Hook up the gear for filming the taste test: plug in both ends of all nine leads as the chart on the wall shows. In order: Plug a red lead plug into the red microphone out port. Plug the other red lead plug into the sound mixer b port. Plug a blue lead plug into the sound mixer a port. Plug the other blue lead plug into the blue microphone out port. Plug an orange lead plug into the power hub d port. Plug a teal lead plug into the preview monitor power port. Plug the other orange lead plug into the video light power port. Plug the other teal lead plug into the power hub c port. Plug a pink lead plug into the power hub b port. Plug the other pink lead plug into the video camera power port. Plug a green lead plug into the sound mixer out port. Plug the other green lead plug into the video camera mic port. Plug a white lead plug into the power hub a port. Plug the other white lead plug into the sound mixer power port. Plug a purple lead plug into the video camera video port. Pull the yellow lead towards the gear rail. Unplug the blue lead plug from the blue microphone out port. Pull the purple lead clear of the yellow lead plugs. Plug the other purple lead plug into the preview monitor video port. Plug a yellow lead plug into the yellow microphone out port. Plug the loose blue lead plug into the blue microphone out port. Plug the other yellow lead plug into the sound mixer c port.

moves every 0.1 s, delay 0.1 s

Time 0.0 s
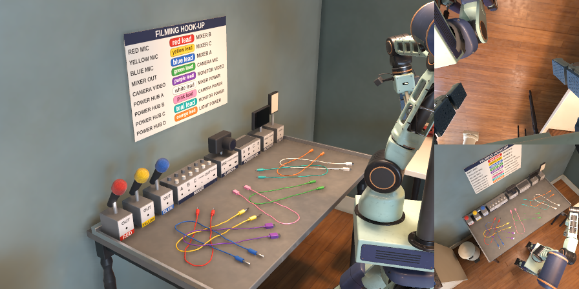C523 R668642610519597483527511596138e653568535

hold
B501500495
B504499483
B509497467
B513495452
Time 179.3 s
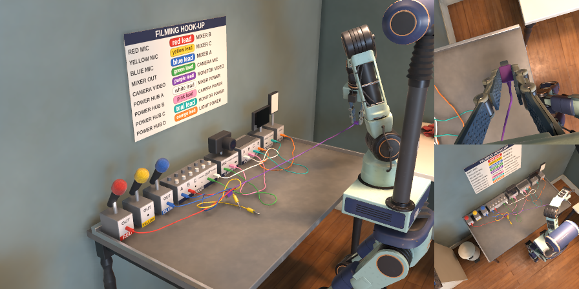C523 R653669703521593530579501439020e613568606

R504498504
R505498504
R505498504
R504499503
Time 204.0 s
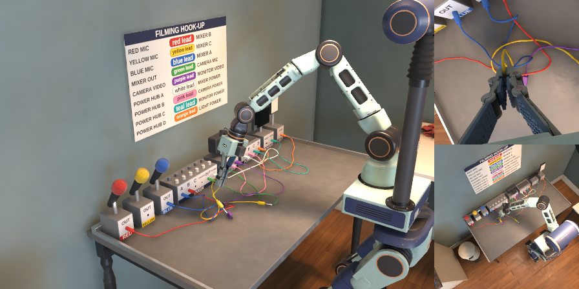C523 R498695616469595492556525579002e594584631

R497504524508465498500
R498505524508466499500
R499506523508467500500
R499507523507466500500
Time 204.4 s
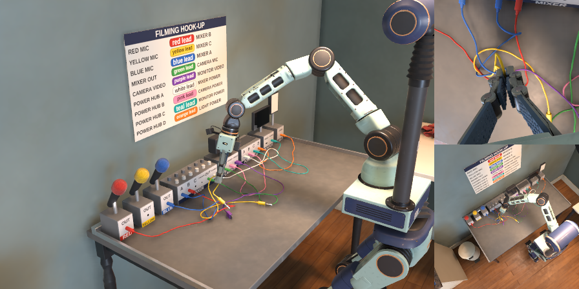C523 R497697627477597489509513599002e592593642

R500509522506466501500
R500512521506467502500
R500516519506467502500e498524521
R498520514505469502500
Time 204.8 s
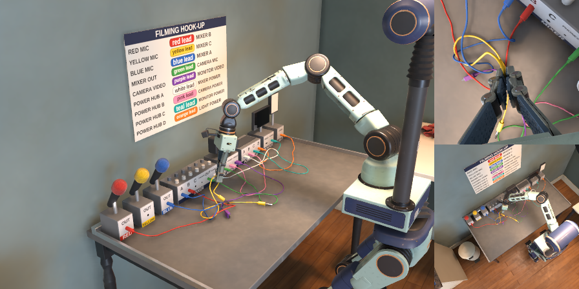C523 R497702636482598488460504592002e591602651

R496526506503474502500
R494529498502480502500
R493530491502487502500
R494526488501494501500
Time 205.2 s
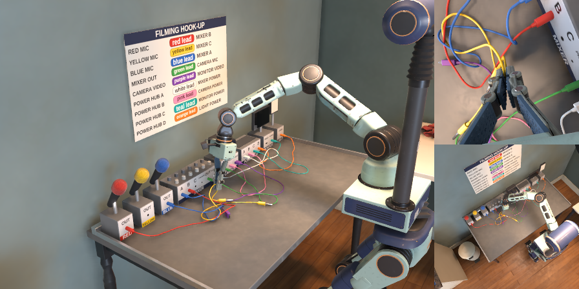C523 R495714636484598486434500575002e586612655

R496519489
R497511493500499500500
hold
hold
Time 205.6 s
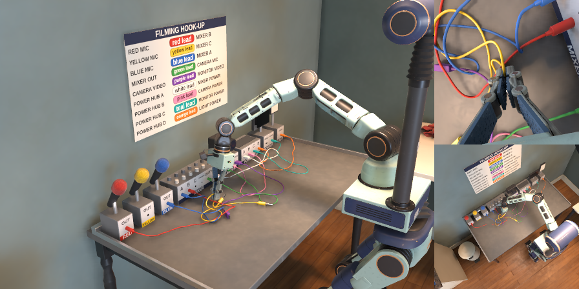C523 R493719633484598486432500573002e583615654

hold
hold
hold
hold
hold
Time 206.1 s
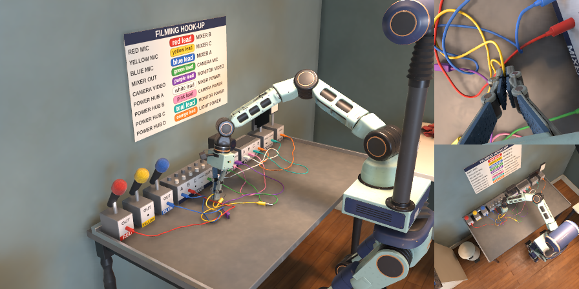C523 R494719633484598486432500573002e583615654

hold
R500501500500500500525
hold
hold
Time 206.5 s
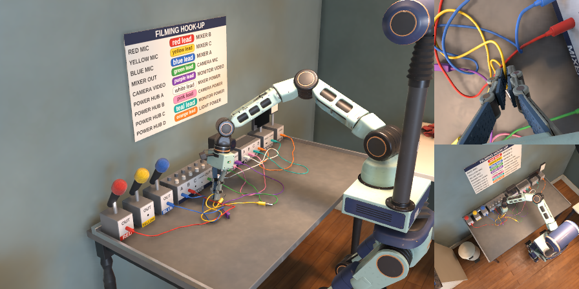C523 R494719633484598486432500573014e583615654

hold
hold
hold
R500495500
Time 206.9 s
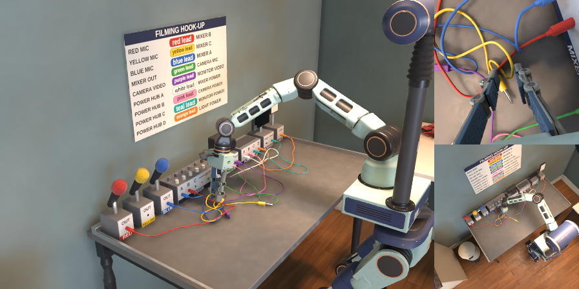C523 R494719633484598486432500573028e583615654

R500488500
R497476499499504501500
R492464496499509502500
R484467491498517503500
